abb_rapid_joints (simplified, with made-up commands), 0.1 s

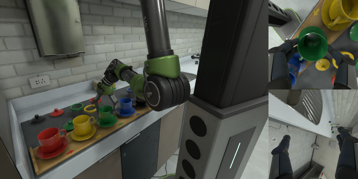R joints 34 -15 132 0 -98 0, 425 -456 253, 70 -48 -52, 43 -30 85, 126, tips 0 -75 146, 12 74 147, -12 74 147. L joints 6 -28 122 -37 -77 -131, 286 326 102, -17 10 -98, 55 84 0, 70, tips 0 43 145, 12 -44 147, -12 -44 147. Torso joints 799. Base. Camera -343 418 482, 85 -35 -39, -39 -92 -1
T_ROB_R: MoveAbsJ [34.3,-14.8,131.6,0.0,-98.4,0.1], v10, fine, tool0;
T_ROB_R: g_MoveTo 126.1;
T_ROB_R: Set_thumb [0.0,-74.9,145.6];
T_ROB_R: Set_index [11.5,73.7,146.7];
T_ROB_R: Set_middle [-11.5,73.7,146.7];
T_ROB_L: MoveAbsJ [6.5,-27.5,122.2,-37.2,-76.6,-130.8], v10, fine, tool0;
T_ROB_L: g_MoveTo 70.0;
T_ROB_L: Set_thumb [0.0,43.3,145.2];
T_ROB_L: Set_index [11.5,-43.8,146.6];
T_ROB_L: Set_middle [-11.5,-43.8,146.7];
Set_torso [799.3];
Set_base [0.0,0.0,0.0];

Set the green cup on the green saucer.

T_ROB_R: Set_index [11.5,73.6,146.8];
T_ROB_R: Set_middle [-11.5,73.6,146.8];
T_ROB_L: MoveAbsJ [6.4,-27.5,122.2,-37.2,-76.7,-130.7], v10, fine, tool0;
T_ROB_L: g_MoveTo 75.6;
T_ROB_L: Set_thumb [0.0,46.8,145.2];
T_ROB_L: Set_index [11.5,-47.2,146.6];
T_ROB_L: Set_middle [-11.5,-47.3,146.7];
Set_base [0.1,0.0,0.0];
